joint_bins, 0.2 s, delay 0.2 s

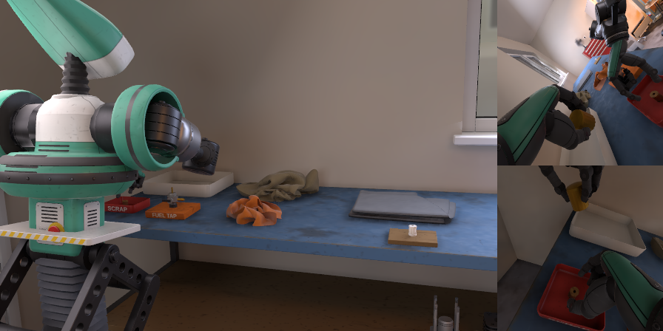R joints 75 -1 -84 87 28 -79 101, 485 206 61, 5 34 -94, 99 -12 1, 29, tips 15 16 125, 15 77 126, 7 43 74, -10 40 66, -21 39 59. L joints 86 39 -69 34 141 -96 -110, 612 269 172, 20 -51 -84, 22 86 -47, 28, tips 15 -27 124, 23 -68 125, 6 -71 125, -10 -43 56, -22 -41 51. Torso joints 236. Base. Camera -859 -788 429, 92 36 -18, 36 -93 -4

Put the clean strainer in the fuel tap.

137 141 140 149 137 105 130 77 128 128 128 128 128 128 128 128 128 128 128 128 128 128 128 128 129 128 129 128 128 129 33 128 128 128 128 128 128 128 128 128 128 128 128 128 128 128 127 128 128 128
